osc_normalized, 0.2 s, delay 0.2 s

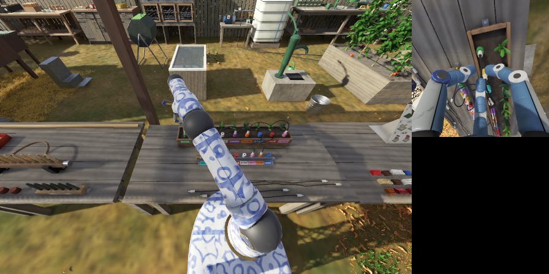R 616 289 238, 1 0 -100, 75 -66 1, 18, tips 0 -17 147, 15 9 147, -14 9 147. Base. Head 0 51. Camera 16 151 825, 63 0 -78, 0 -100 0

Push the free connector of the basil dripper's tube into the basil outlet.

[-0.006, 0.007, 0.002, 0.000, 0.000, 0.000, 0.75, 0.000, 0.000, 0.000, 0.000, 0.000, 0.000, 0.000, 0.000, 0.000, 0.000, 0.000, 0.000, 0.000, 0.000]
